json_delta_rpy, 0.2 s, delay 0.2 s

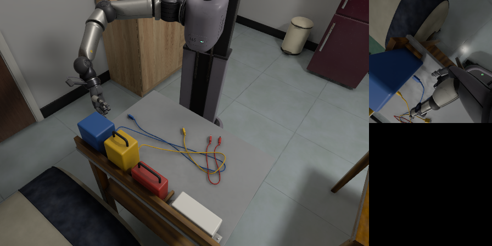R 575 -205 86, 43 88 -18, -5 -18 -98, 60, tips 12 -10 103, 13 89 104, 5 36 65, -8 34 56. Base. Camera 1119 276 788, -65 -19 -73, -36 93 7

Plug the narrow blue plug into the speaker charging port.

{"arm": {"position": {"x": -0.8, "y": 4.9, "z": 5.0}, "rotation": {"roll": -6.1, "pitch": -4.7, "yaw": -4.6}, "grip": 0.45, "thumb": {"thumb_x": 0.0, "thumb_y": 3.8, "thumb_z": -0.1}, "index": {"index_x": 0.0, "index_y": -6.4, "index_z": -0.2}}}
